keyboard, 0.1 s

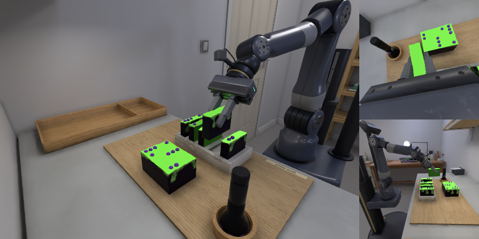R 84 186 419, -52 70 -49, -69 0 73, 25. Base. Camera 354, -1 40 92, 100 2 0

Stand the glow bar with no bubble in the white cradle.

> d9 f5 w18 x6
